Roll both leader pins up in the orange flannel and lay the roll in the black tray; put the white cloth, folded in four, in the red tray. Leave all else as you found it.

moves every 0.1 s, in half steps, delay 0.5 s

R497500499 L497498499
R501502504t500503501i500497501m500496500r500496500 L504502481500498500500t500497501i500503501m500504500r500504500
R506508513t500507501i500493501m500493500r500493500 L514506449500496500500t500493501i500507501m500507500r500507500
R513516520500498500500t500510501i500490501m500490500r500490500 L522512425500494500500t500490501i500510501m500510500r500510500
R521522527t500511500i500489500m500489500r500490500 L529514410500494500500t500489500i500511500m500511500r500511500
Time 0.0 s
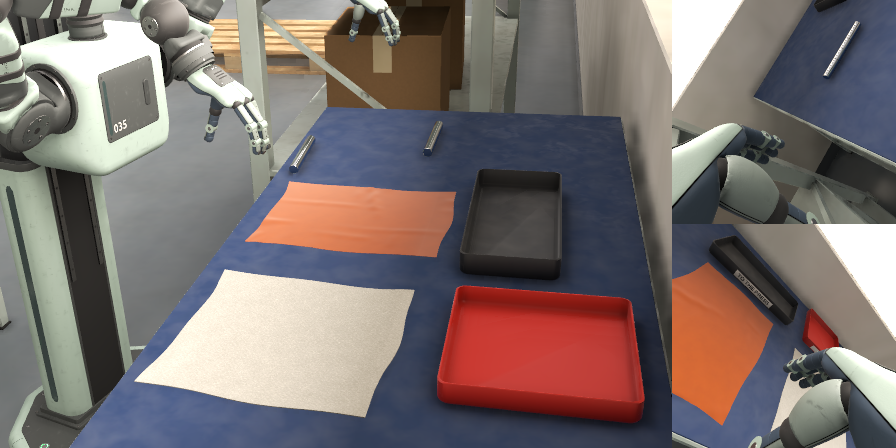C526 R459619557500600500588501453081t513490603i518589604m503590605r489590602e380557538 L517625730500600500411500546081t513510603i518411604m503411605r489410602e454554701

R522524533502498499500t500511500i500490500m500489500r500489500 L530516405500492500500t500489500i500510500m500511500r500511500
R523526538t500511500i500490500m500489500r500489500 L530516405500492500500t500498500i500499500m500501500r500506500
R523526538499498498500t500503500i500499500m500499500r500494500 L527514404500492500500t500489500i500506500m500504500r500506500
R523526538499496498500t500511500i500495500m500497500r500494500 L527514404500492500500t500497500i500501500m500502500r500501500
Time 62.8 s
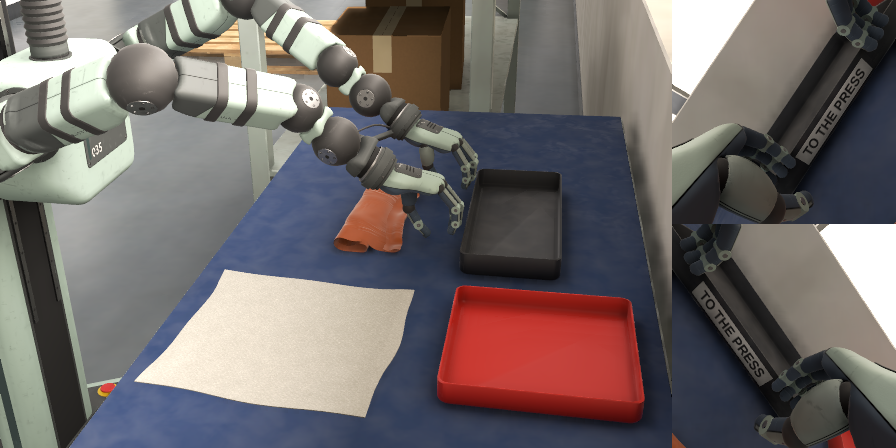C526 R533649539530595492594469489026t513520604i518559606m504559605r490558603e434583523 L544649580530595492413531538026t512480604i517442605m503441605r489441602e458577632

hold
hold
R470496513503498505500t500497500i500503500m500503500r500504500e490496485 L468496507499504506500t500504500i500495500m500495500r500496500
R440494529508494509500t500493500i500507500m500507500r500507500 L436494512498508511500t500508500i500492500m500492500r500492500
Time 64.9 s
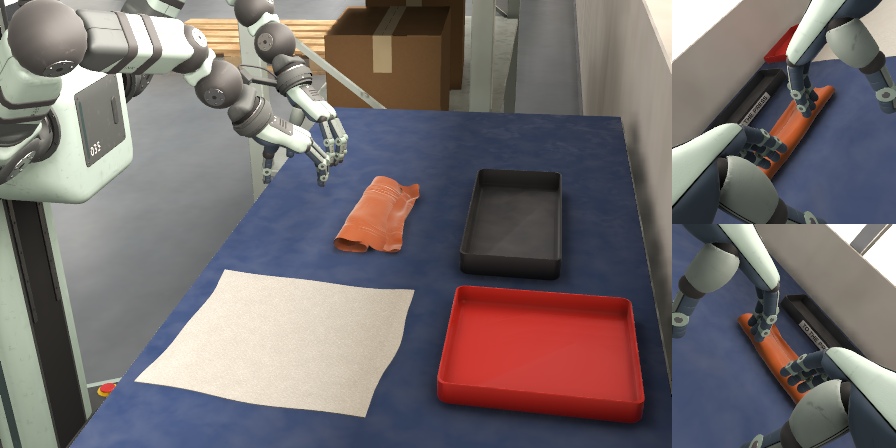C526 R479638567500598521600500503073t513497604i518582606m504581606r490582602e411566508 L485638590489598482417501556072t512503604i517418605m503418605r489418602e437552662

B532497500
L508504497501500502500 B541497500
B544497500
B540497499
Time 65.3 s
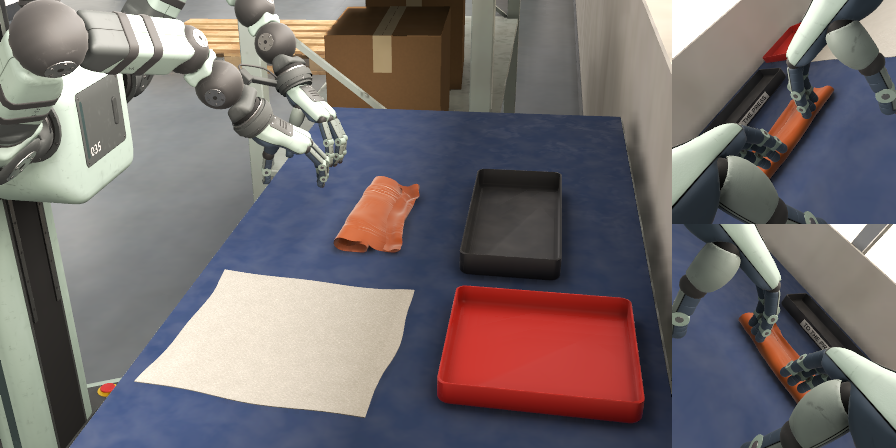C526 R479638567499598521600500503073t513497604i518582606m504581606r490582602e412566508 L485638590489598482417501556072t512503604i517418605m503418605r489418602e439552661

B531498500
B519499500
hold
hold
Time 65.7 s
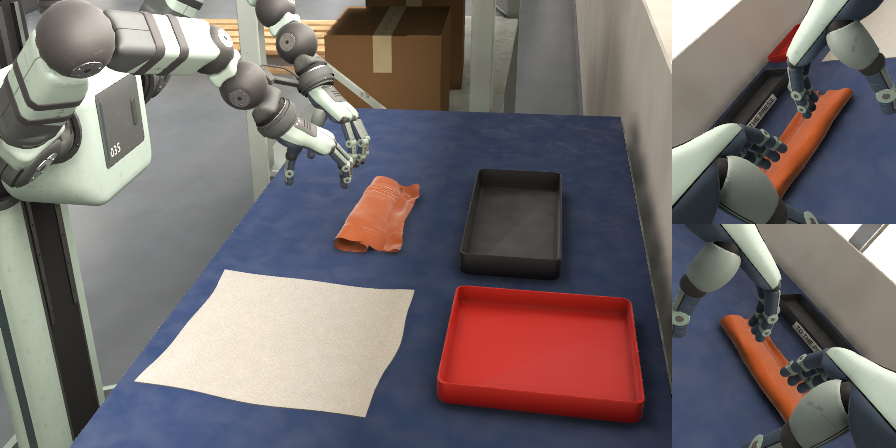C526 R491638563499598521600500503073t513497604i518582606m504581606r490582602e424566505 L497638586488598482417500556072t512503604i517418605m503418605r489418602e450552658

hold
hold
L504504499
hold
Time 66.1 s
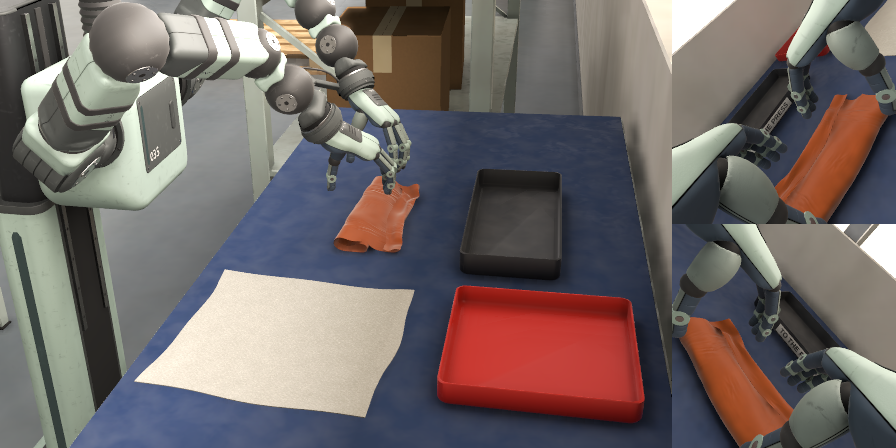C526 R505639558499598521600500503073t513497604i518582606m504581606r490582602e437566500 L511639581488598483417500556072t512503604i517418605m503418605r489418602e463551654

hold
hold
R500520500499500496500 L500520500498500494500
R503546501499500491500 L505546497498500489500
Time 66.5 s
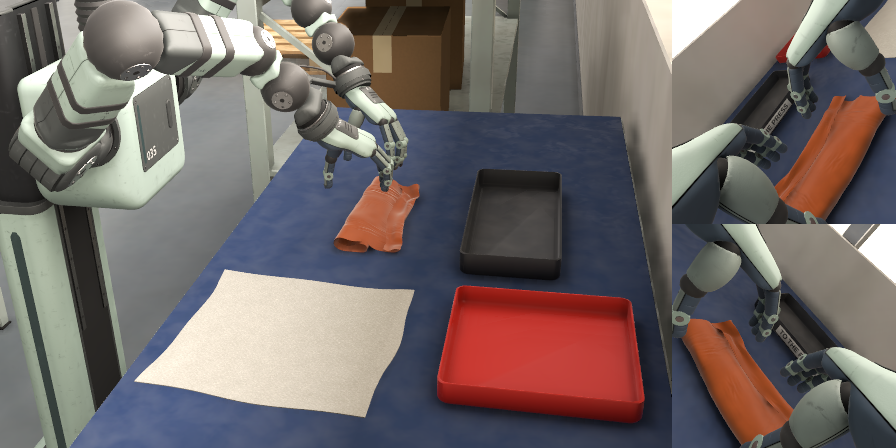C526 R504638559500598521600500503073t513497604i518582606m504581606r490582602e436566500 L510638581489598482417500556072t512503604i517418605m503418605r489418602e463552654

R504556499498500489500 L507556496499500491500
R504552499497500492500 L503552498499500491500
R501544502499500496500 L500544500
R497534502 L498534501
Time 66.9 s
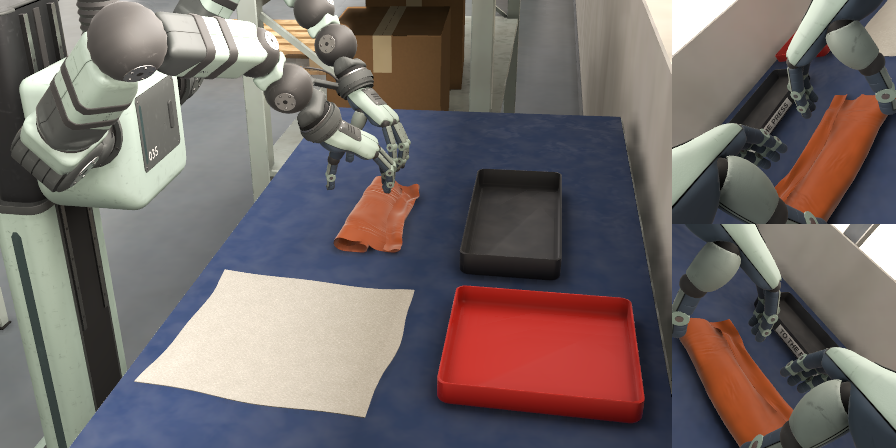C526 R504638558499598521600500503073t513497604i518582606m504581606r490582602e437566500 L511638581488598483417500556072t512503604i517418605m503418605r489418602e463552653

R496520501 L498520501
hold
hold
hold
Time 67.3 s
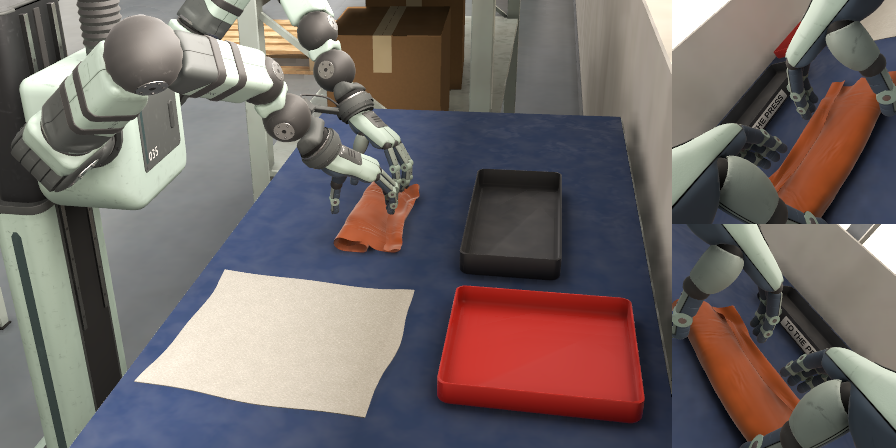C526 R506651558506598519600494503073t513497604i518582606m504581606r490582602e443572500 L512651581496598481418507556072t512503604i517418605m503418605r489418602e470557649

hold
hold
R498502501 L497502499
R499504503 L497504499
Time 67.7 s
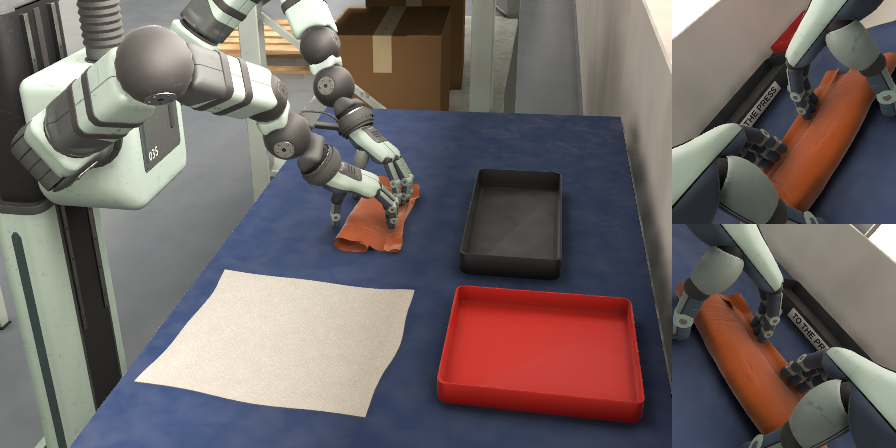C526 R506655558506598519600493503073t513497604i518582606m504581606r490582602e444573500 L512654581496598481418507556072t512503604i517418605m503418605r489418602e472558648

R499506503 L497506499
R499508503 L499506498
R498508501 L497506499
Rt500501500 L497508499
hold
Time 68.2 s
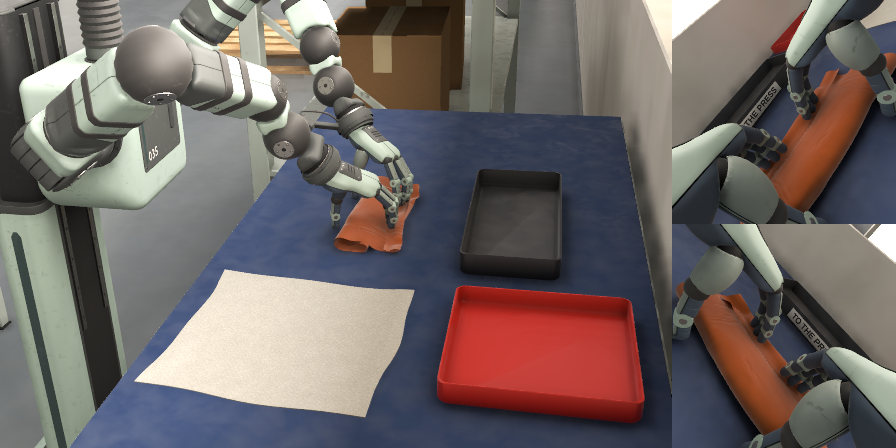C526 R506655558506598519600493503073t513497604i518582606m504581606r490582602e444573500 L512655581496598481418507556072t512503604i517418605m503418605r489418602e472559648

Rt500502500 Lt502499500
Lt502499501
Lt502498501
Rt500504501m500499500r500497500 Lt501496501i500503500m500502500r500502500
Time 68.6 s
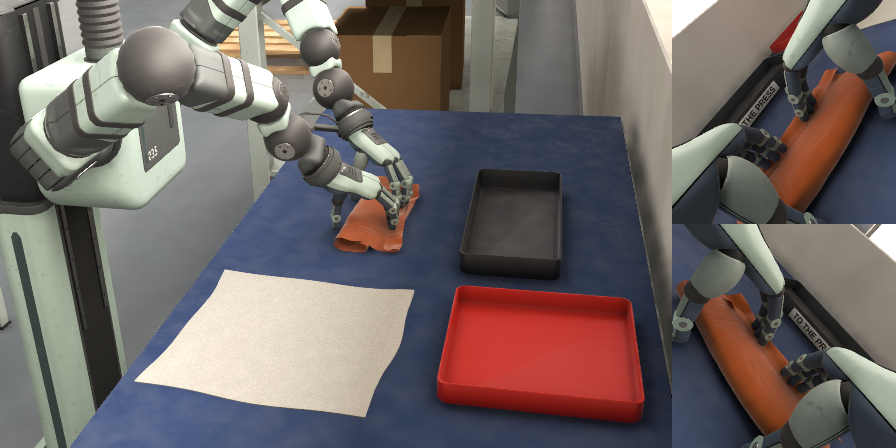C526 R506655559506598519600493503073t512496604i518582606m504581606r490582602e444574500 L512655580496598481418507556073t512504604i517418605m503418605r489418602e473559648

Rt500507501i500497500m500496500r500494500 Lt501495500i500506500m500505500r500505500
Rr500494500 Lm500505500
Ri500497499m500496499r500494500 L498506501t501495500i500506500m500505500r500505500
Ri500497499m500495499r500494500 Lt501493500i500506500m500505500r500505500
Ri500496500m500495500r500494500 Lt501492500i500506500m500505500r500505500
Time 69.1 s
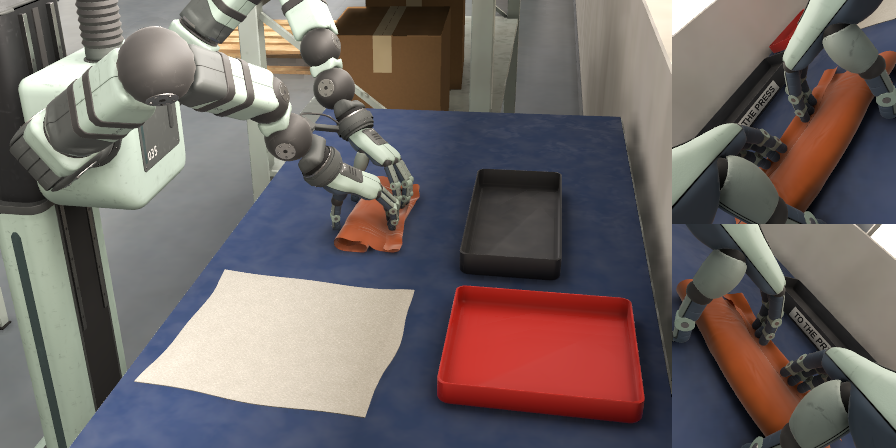C526 R506655559506598519600494503073t512496604i518582606m504581606r490582602e444574500 L512655580496598482418507556073t512504604i517418605m503418605r489418602e473559647

Ri500494500m500495500r500495500 Li500506500m500505500r500505500
Ri500494500m500495500r500495500 Lt501492500i500505500m500505500r500505500
Ri500495500m500495500r500495500 Lt500492500i500505500m500505500r500505500
Ri500495500m500495500r500495500 Li500505500m500505500r500505500
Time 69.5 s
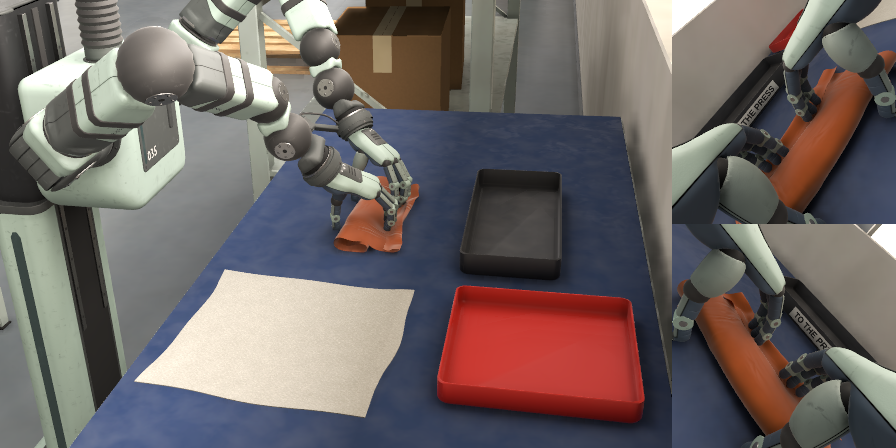C526 R506655559506598519600494503067t512497604i518578605m504576605r490573602e444574500 L512655580495598482418507556064t512503604i517427605m503425605r489425602e473559648

Rt500502500i500495500m500495500r500495500 L500504500t500493500i500505500m500505500r500505500
Ri500495500m500495500r500496500 Lt500492500i500505500m500505500r500505500
R498506501i500495500m500495500r500496500 Li500505500m500505500r500505500
Ri500495500m500495500r500496500 Lt500492501i500505500m500505500r500505500
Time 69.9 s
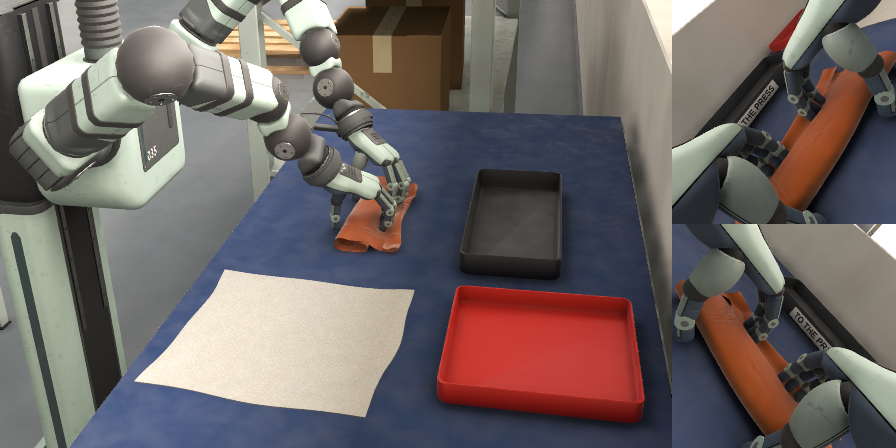C526 R506655559506598519600494503061t512497604i518571605m504570605r490567602e444574500 L512655580495598482418506556055t512499604i517433605m503431605r489431602e473559648

Ri500495500m500495500r500496500 Li500505500m500505500r500505500
Ri500495500m500495500r500496500 Lt501492501i500505500m500505500r500505500
Ri500495500m500495500r500496500 L498506501t501494500i500506500m500505500r500505500
Ri500494500m500495500r500496500 Li500507500m500505500r500505500
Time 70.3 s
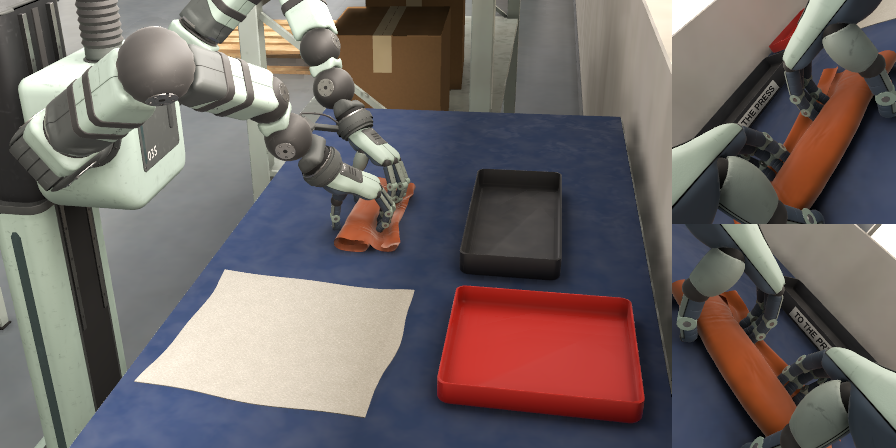C526 R506655559506598519600494503056t512496604i518566605m504564605r490562602e444574500 L512655580495598482418507556047t512496604i517436605m503437605r489437602e473559648

Ri500494500m500495500r500496500 Li500507500m500506500r500505500
R497506499i500493500m499494500r500496500 Lt501494500i500509499r500505500
Ri500492500m499494500r500496500 Lt500493500i500510499m500507499r500505500
Ri500491499m500494499r500496500 L497508502t500493500i500505499m500501499r500505500
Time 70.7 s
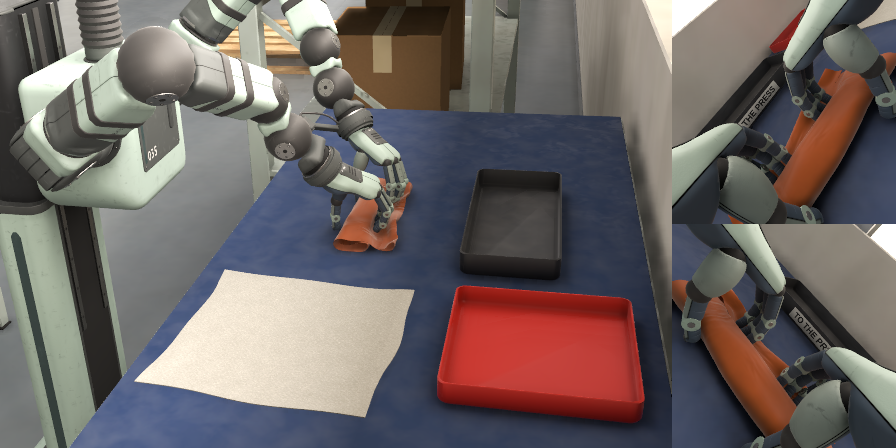C526 R506655559506598519600493503052t512496604i518562606m504560605r490557602e445574500 L512655580496598481418507556041t512494605i517439606m503442605r489443602e473559648

Ri500490499m500493499r500496500 Lm500501499r500505500
Rt500505501i499493498m500497499r500496500 Lt500490499i500510497m500504498r500503500
Rt501513501i499490497m500497498 Lt501481498i499515496m500507498
Rt501521500i499486495m500495497r500498500 Lt502474496i499518494m500509497r501505498
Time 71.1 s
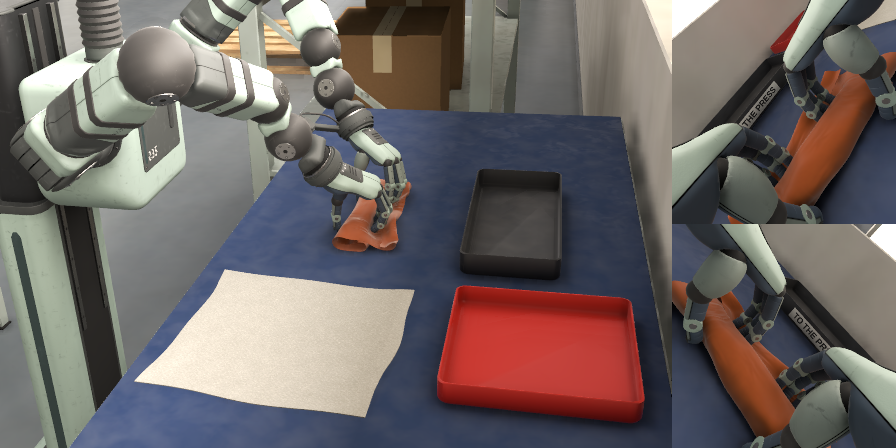C526 R506655559507598519600493503048t512497604i518559606m503556606r490552602e444574500 L513655580496598481418508556038t513494604i518442607m503444606r489449602e473559648

Rt501527499i499484495m500494498 L495508503i499518494
Ri499485495
Ri499484495r500499500 Lt502474496
Rt501524498i499483494m500495498r500498500 Li499518494m500508498
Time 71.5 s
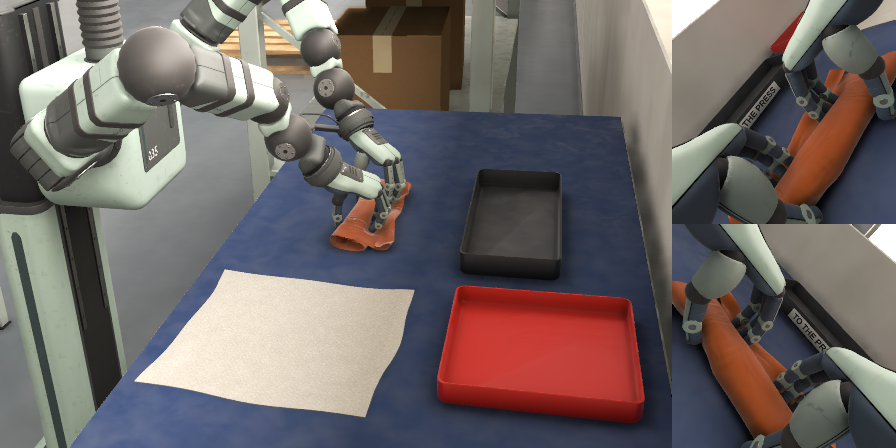C526 R506655559507598519600493503044t512498604i518555606m503553605r490548602e445574500 L513655580496598481418508556037t512494604i518443606m503445605r489450603e473559648

Rt501524498
Ri499482494m501494498r500497500
Rt501525497 Li499518494
hold
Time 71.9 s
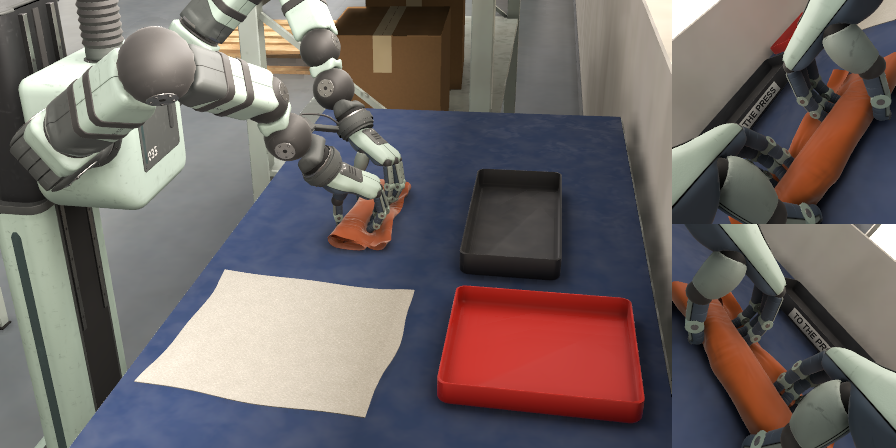C526 R506655559506598519600493503037t513503605i518555606m503550604r490546602e444574500 L513655580496598481418508556034t513492604i518444606m503447605r490451603e473559648

Ri499481494m500494498
R497496499m500493498r500497499 L497498502
R502480499t500525497 L501482502i500519494m501508497
R503466498t500526497i500479494m500491498r500495500 L506468501t501474495
R503456498i500479493m500491497 L506456501t500473495m501508497
R508456497t499527497i500478493m500490497 L507456500
R515462494t498528496i499478492r500496499 L512460497
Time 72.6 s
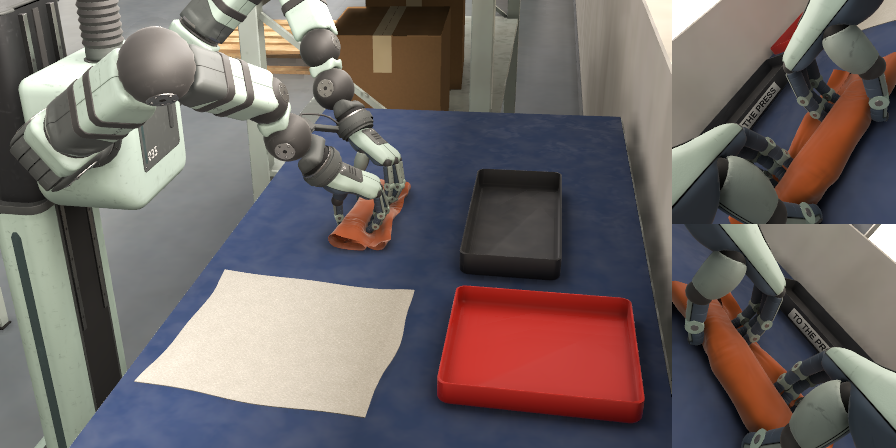C526 R506655559507598519600493503036t514504604i517554606m504549605r490545603e444574500 L513655580496598481418508556034t513492604i517444606m503447605r490451603e473559648

R531470489500498500500 L529470493
R546478483i500478492m501491496r501496499 L544478487498498501500i499520493
R561490476499496503500i504480493 L558488482499496503500t500472495m500509497
R569498473499496503500 L567496481
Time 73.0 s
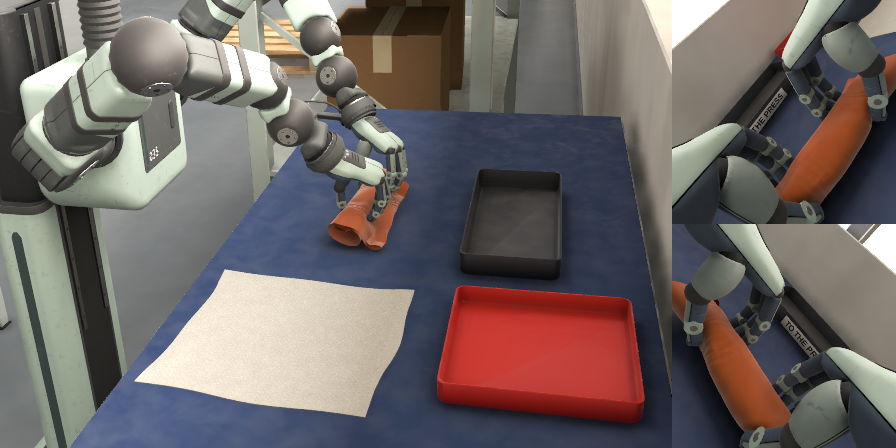C526 R508648558507598519600493503034t516504604i517553607m503548606r489543604e442571501 L514649580496598481418507556033t515492604i518445607m504448605r490452602e470556649

R565500475501496502500t498530496i501479493m502491496 L563500482501498502500
R553500481501494502500 L552496484500498500500
R530498491 L531494489
R507496500i491480493r500498499 L511494495
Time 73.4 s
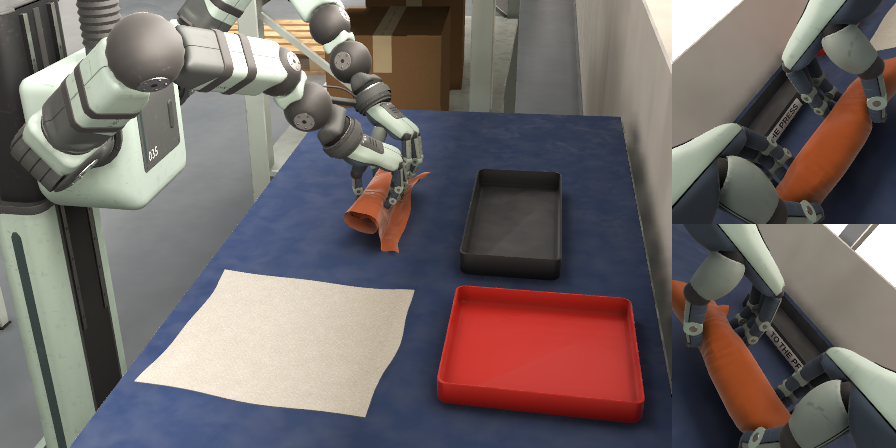C526 R516643556506598519600493504033t516503604i513551607m502547606r489542604e441569501 L522643577495598481417507555033t515492604i519445607m504448605r490452602e469556648

Ri491481493
hold
hold
Rt496527495i495486494m500491498 L498502501t499477495i498514496m500507498
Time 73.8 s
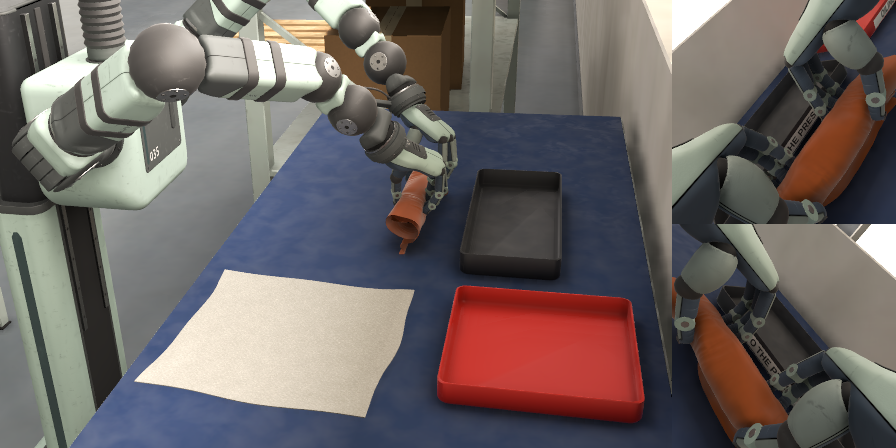C526 R530644550504598520600495506033t522502604i525550607m504545605r489540603e446573503 L535644574494598482415505553033t517493605i520446607m503450606r490454602e474561642

Rt499514496m500493500 Lt500491497i499506499m500505499
Rt499498502i501506503m499505503 Lt498508503i500493503m500496502r499499501
Rt499501502m499504503 Lt499504503i499495503m500498503r499502501
Rt499504501i501507503m500507502r500504500 Lt499501502i500497502m500500502r500503501
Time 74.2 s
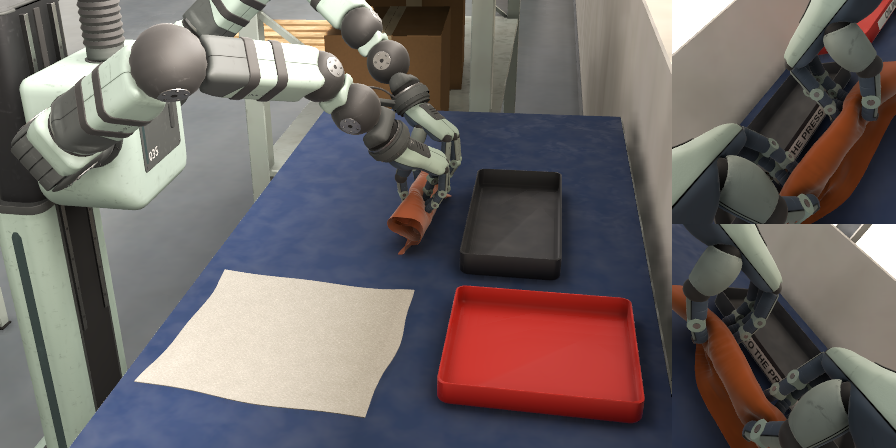C526 R530643550504598520600494507000t515524603i517532601m504539602r489538602e447573504 L535643573495598481416506553000t515471602i518462601m504456603r490455601e475561642

Rt500507501 Lt500496501r500503500
R497500499t500507500i500506501m500506500r500506499 Li500499500m500496500r500496500
R482508491493496504500t500501500i500508500m500509500r500506499 L484508494506504501500t500501500i500488501m500490500r500491500
R458518478486490507500t500496499i500511500m500511500r500511500e488500486 L467518484516508502500t500506500i500489500m500487500r500487500
